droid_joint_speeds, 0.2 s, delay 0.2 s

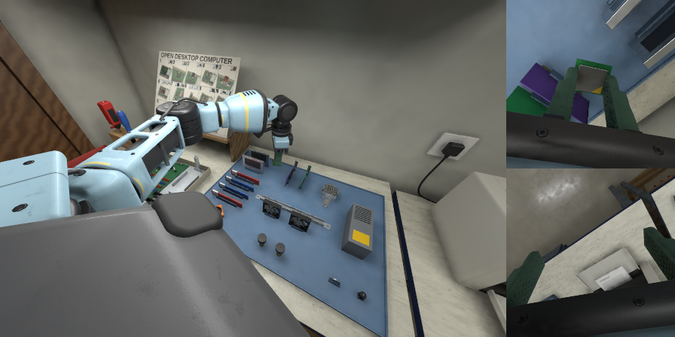R joints 28 117 38 114 -49 108 -140, 331 -374 400, 0 0 -100, 0 100 0, 110. L joints 114 50 -87 72 88 -87 -19, 603 398 88, 0 -1 -100, 65 76 0, 29. Torso joints 379. Base. Head 49 41. Camera 180 63 509, 49 56 -66, 75 -66 0

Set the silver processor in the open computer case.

[0.00, -0.01, 0.00, 0.00, 0.00, 0.00, 0.00, 0.00, 0.02, 0.42, 0.07, 0.45, -0.01, -0.06, 0.73, 1.00, 0.000, 0.000, 0.000, 0.00, 0.00, 0.00]
